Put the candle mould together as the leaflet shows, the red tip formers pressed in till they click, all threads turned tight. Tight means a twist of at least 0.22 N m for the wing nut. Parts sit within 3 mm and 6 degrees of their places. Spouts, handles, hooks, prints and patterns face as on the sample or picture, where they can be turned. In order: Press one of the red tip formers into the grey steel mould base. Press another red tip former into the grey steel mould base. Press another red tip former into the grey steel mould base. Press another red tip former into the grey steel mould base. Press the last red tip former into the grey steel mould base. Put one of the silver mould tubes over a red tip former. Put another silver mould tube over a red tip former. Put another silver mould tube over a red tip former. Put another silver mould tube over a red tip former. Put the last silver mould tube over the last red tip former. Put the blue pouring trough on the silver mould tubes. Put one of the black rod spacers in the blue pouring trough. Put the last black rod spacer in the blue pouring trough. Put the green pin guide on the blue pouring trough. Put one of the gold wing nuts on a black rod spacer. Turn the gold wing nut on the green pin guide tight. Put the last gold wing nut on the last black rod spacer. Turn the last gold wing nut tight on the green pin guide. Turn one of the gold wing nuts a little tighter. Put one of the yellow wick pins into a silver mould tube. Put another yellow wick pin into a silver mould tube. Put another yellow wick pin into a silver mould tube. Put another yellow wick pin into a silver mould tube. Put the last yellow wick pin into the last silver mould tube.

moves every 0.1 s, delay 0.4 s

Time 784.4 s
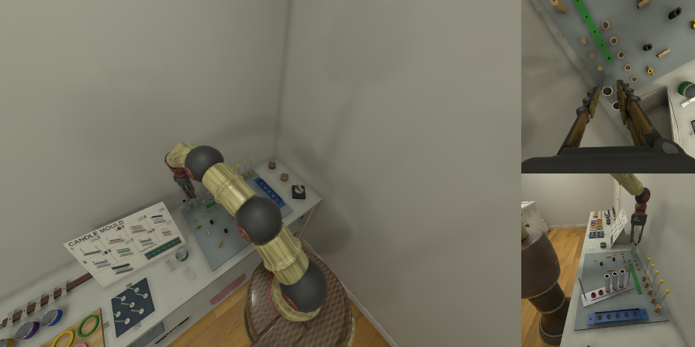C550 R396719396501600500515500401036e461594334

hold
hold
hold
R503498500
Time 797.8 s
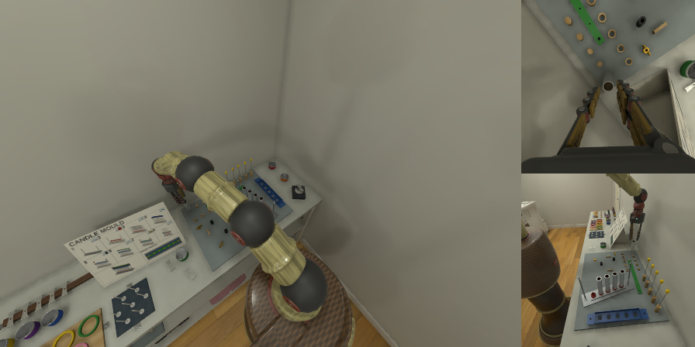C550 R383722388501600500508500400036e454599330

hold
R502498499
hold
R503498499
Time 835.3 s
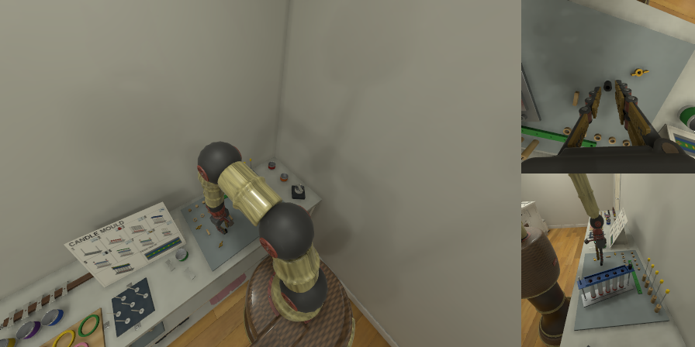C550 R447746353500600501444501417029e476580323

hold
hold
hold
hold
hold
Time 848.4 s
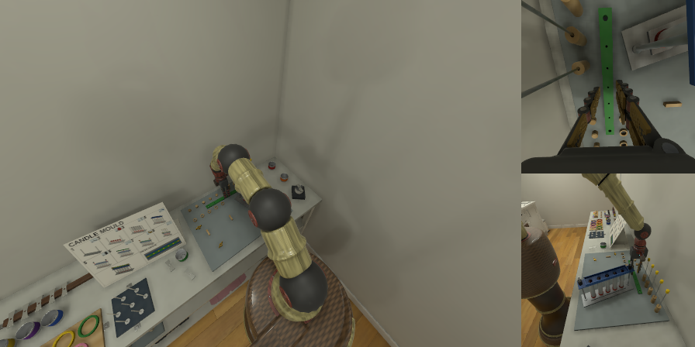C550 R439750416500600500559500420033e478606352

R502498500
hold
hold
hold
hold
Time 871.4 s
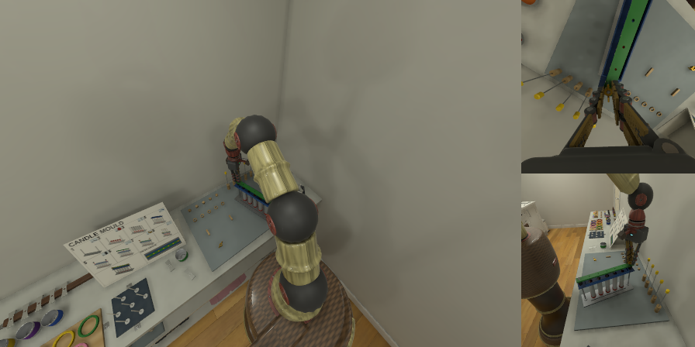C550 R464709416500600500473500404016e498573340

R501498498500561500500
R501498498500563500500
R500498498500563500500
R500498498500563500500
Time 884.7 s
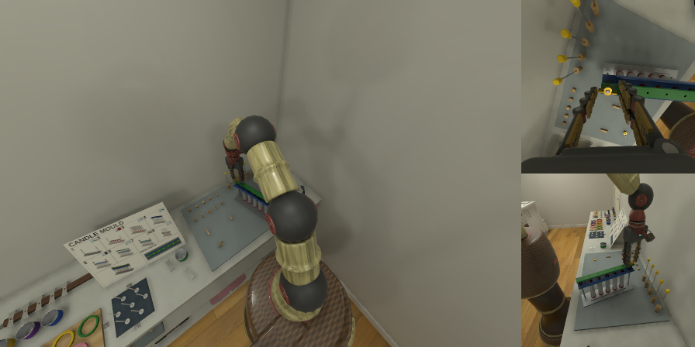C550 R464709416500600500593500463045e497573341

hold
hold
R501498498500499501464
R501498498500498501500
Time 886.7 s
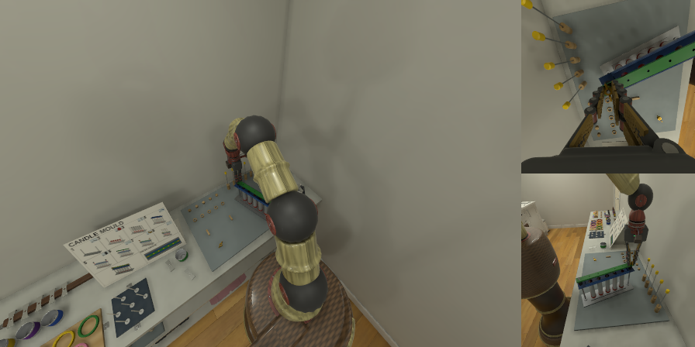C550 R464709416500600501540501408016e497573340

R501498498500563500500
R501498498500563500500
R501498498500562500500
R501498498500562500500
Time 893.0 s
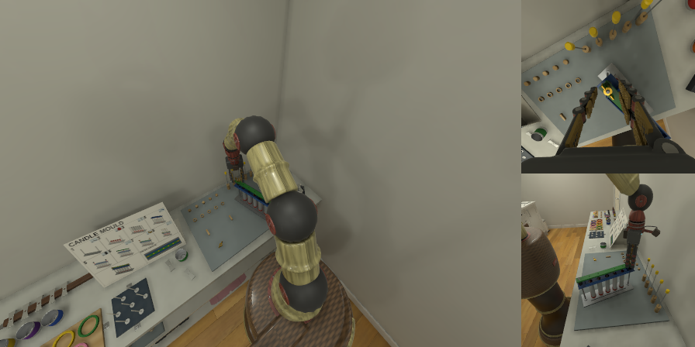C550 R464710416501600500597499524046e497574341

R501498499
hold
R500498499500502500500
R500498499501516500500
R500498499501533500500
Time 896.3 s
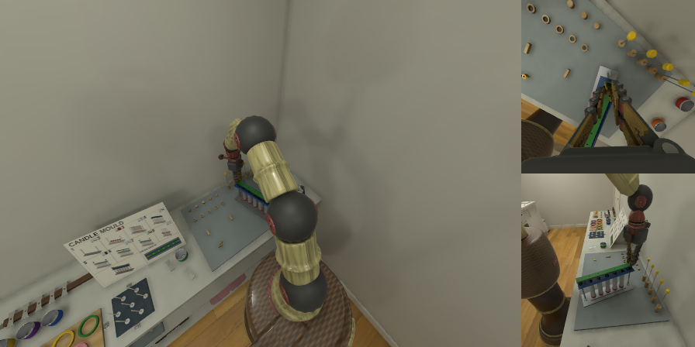C550 R464710416500600500535500594015e497574341

hold
hold
R501498499500498500513
R501498499500497500500
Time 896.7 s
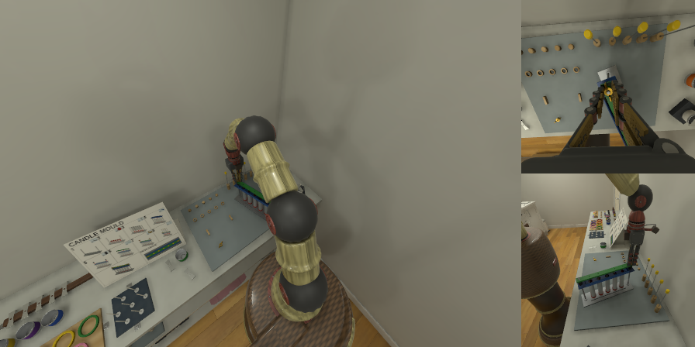C550 R464710416500600500583500555015e497574341

hold
hold
hold
hold
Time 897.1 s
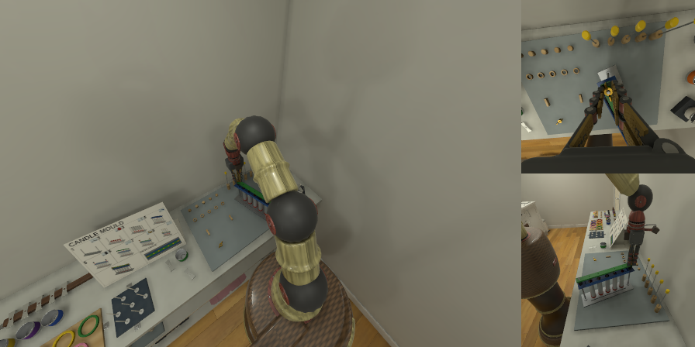C550 R464710416500600500584500555015e497574341

R501494499
R500488498
R500479498
R500475496500498500500
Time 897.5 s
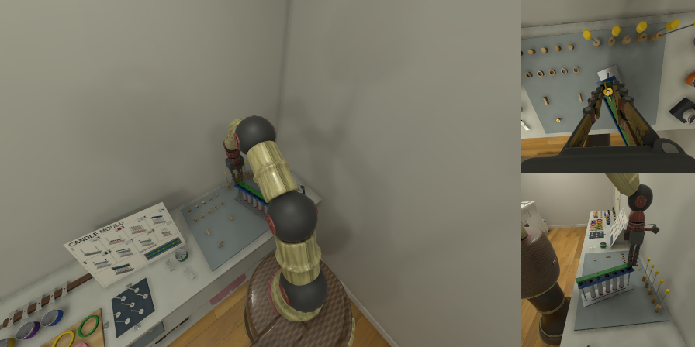C550 R464710416500600500583500556024e497574341

R498478491500494500500
R496487483500488500500
R494500474500482499500
R492510467500476499500
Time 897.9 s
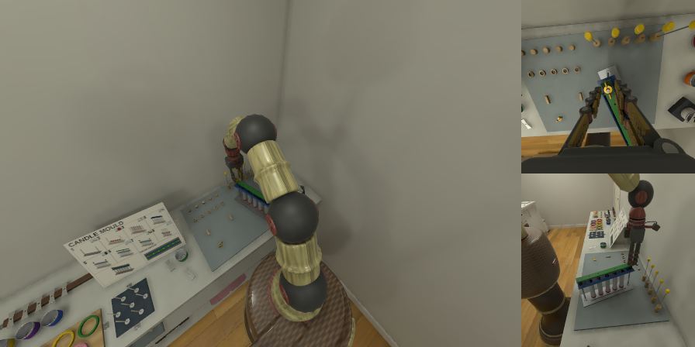C550 R464706416500600500583500556028e498571339

R490518459499471500500
R489522454499467500500
R488524452500465500500
R488525451500464500500
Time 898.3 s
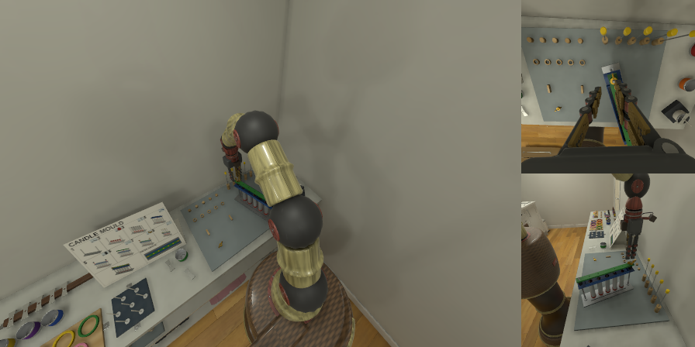C550 R462701410500600501573499568028e498566334

R488525451499463500500
R489525450499463500500
R489525451499464501500
R489525451499464501500
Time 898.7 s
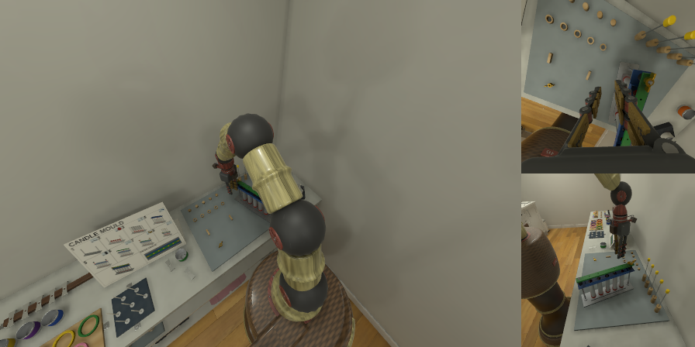C550 R458710392501600501535499594028e494565328

R489525451499464500500
R488525451500463500500
R488525451500463501500
R489524452499464501500
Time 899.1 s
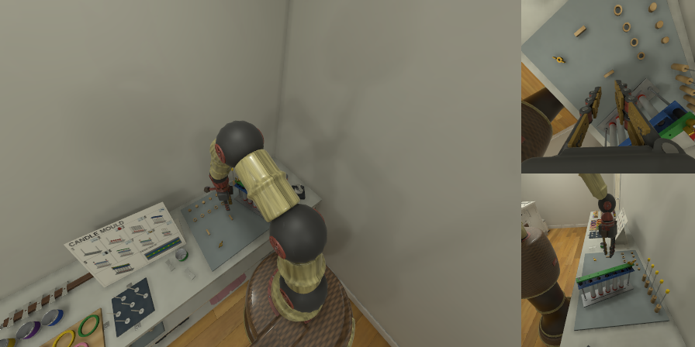C550 R452721372501600501483499599028e489566323

R491523456499468500500
R492522462499472500500
R494522471499478501500
R496521480499484501500
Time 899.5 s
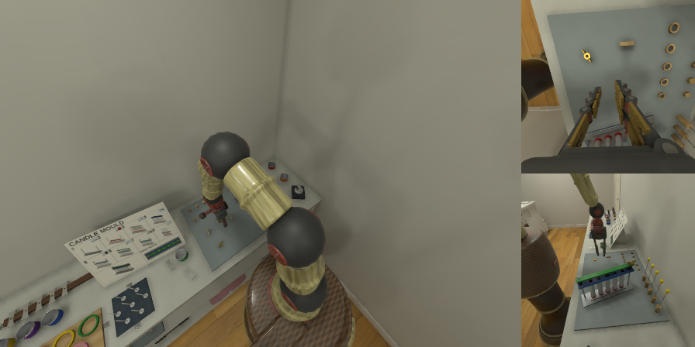C550 R447732352501600501435500576028e481570317

R499517489499492501500
R500511496500497501500
R501505499
hold
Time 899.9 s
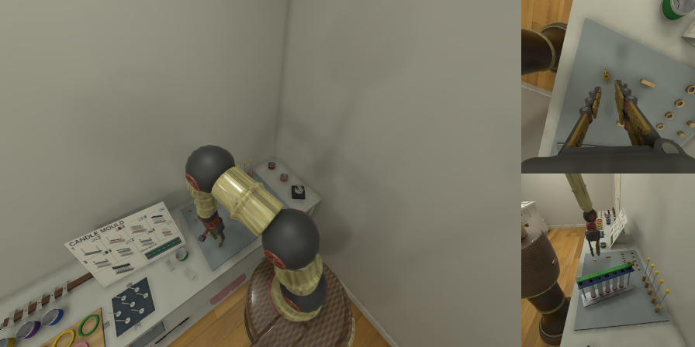C550 R443742337501600501410500544028e472575313

hold
hold
hold
hold
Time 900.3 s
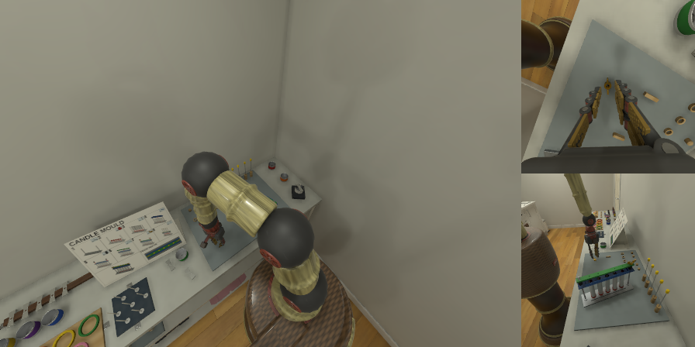C550 R443748334500600501407500536028e469580313

R502498501
hold
hold
hold
hold
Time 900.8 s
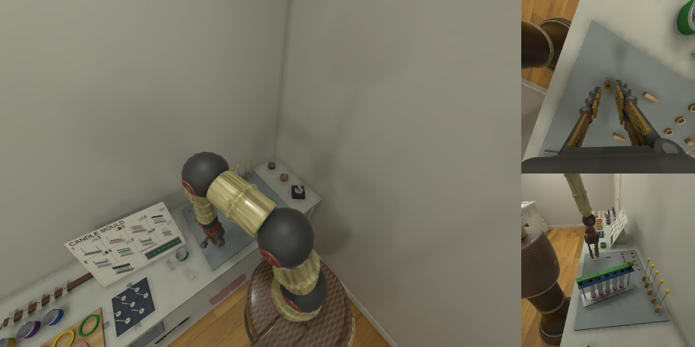C550 R442748334500600501407500537028e469580313

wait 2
R502503499
R501507499
R501512499
R501514499500501500500
R502513499
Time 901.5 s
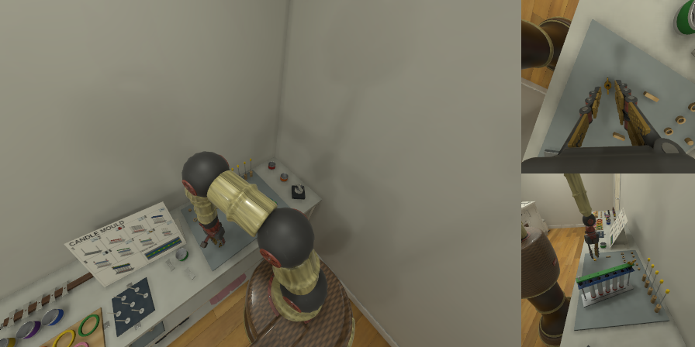C550 R443748334500600501407500537028e469580314

R502509500
R501503500
hold
hold
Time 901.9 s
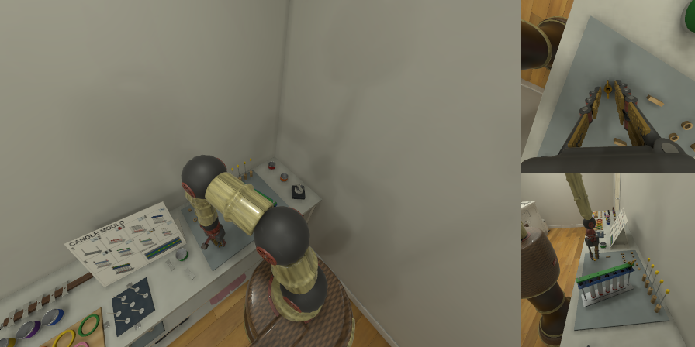C550 R443754334500600500407500537028e467584315

hold
R501499500500500500481
R501500500
hold
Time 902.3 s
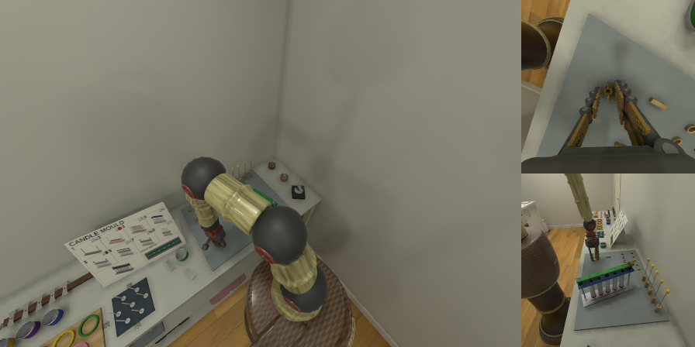C550 R443756334500600500407500538028e466586316

hold
hold
Re495500506
hold
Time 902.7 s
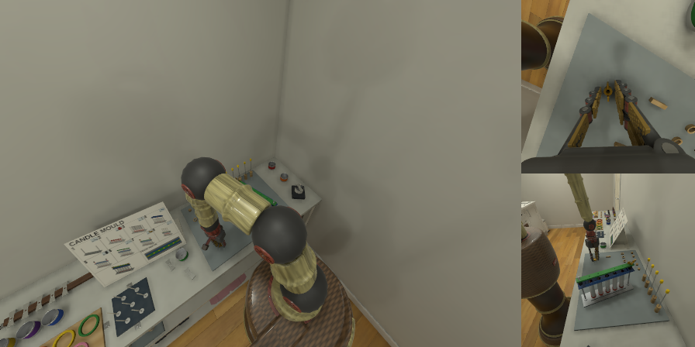C550 R443756334500600500407500538028e466586316

hold
R501498500500500500493
hold
R501494500
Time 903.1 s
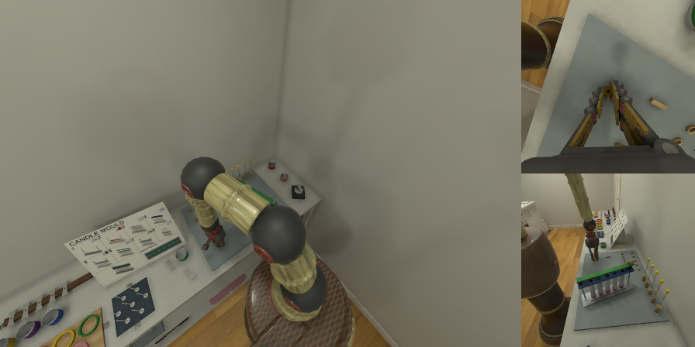C550 R443756334500600500407500538016e466586316

R502489501
R507481503500497501500
R514475507500494500500
R523470513500490500500
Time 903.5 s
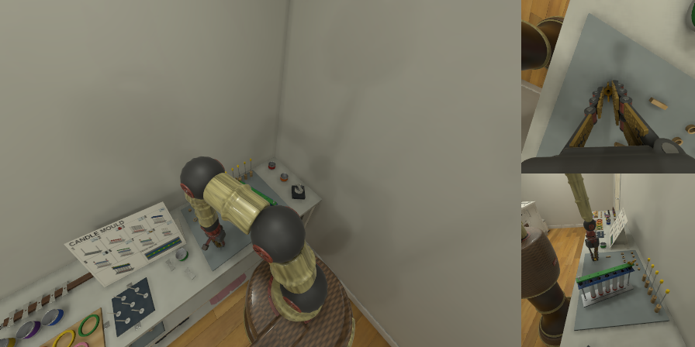C550 R443756334501600500407500538016e465586316

R531468518500487500500
R537467521499485500500
R540467523500483499500
R541469524500482499500
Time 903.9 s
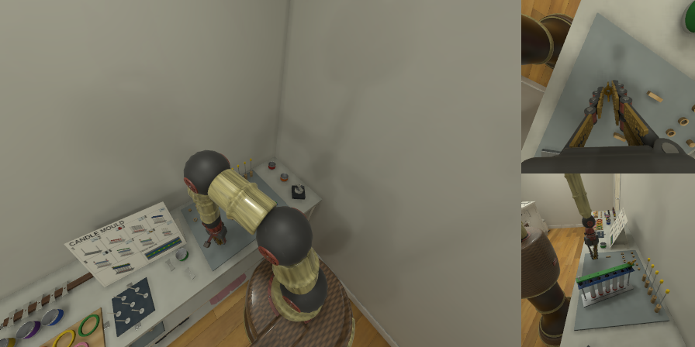C550 R446748336500600501405500532016e470580316

R541470524500482499500
R541470524500482499500
R542470524500481498500
R543471525500481499500
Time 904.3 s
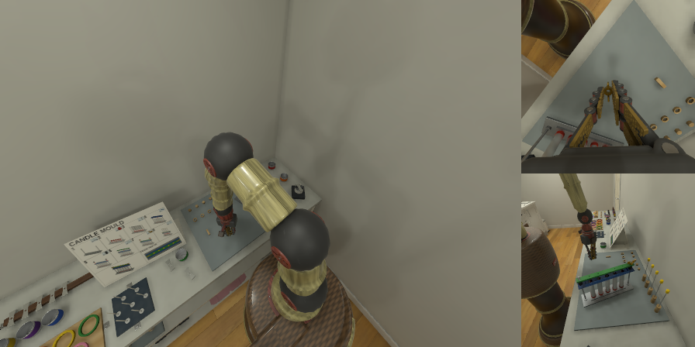C550 R460735344499600500401499510016e483569317

R543471525501482499500
R543471525501482499500
R542470525500481499500
R542471525500481499500
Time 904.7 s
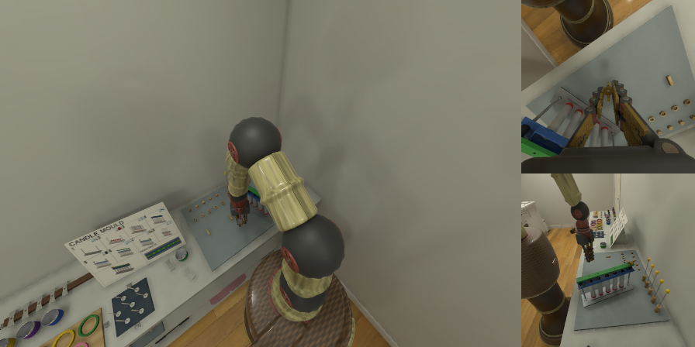C550 R477723355499600500401499484016e498560318

R542472526500481499500
R541475524500482498500
R538477524501483498500
R533483520501485499500
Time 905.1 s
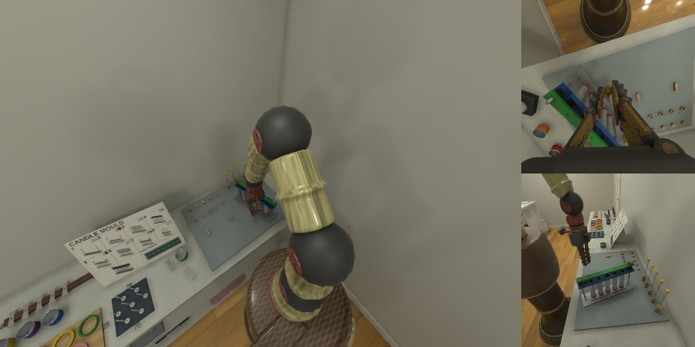C550 R494712365499600500409499458016e511553316

R527489516500488499500
R518497509500492499500
R509502505
hold
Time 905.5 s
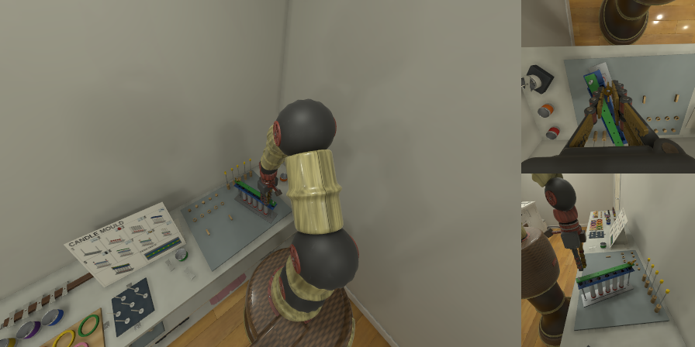C550 R510702375499600500422500437016e520549314

R500500499
hold
R500498498500499500500
hold
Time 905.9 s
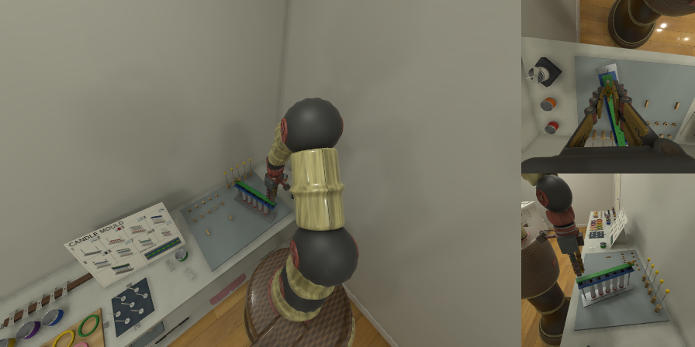C550 R516702379500600500429500430016e524549315

hold
R500499499
hold
R500499498
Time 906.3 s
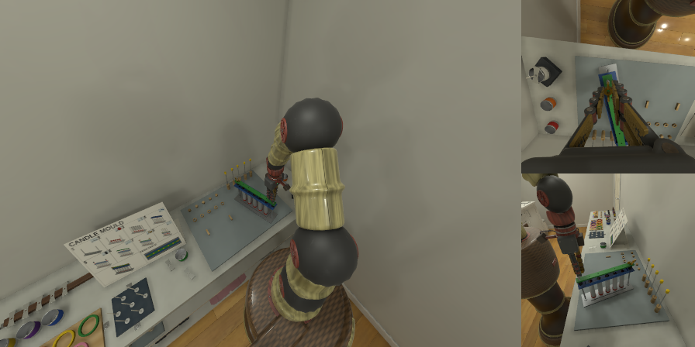C550 R516702379500600500429500429016e524549316

R499499497
hold
hold
R500498499
hold
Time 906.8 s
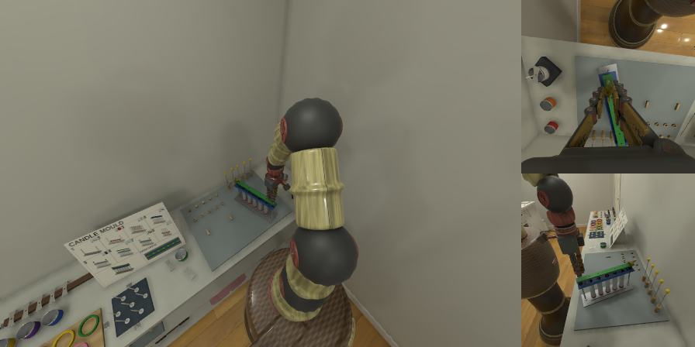C550 R516702379500600500429500429016e524549316

hold
hold
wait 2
R502501497
R503504496
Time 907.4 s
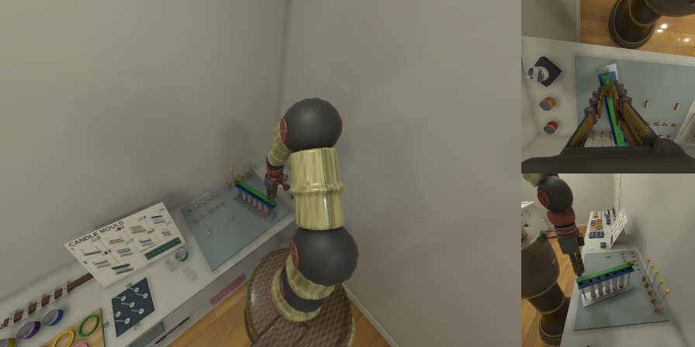C550 R516702378500600500429500429016e524549316

R505506494
R505507494
R503507496
R501506498
R500504499
R500505498
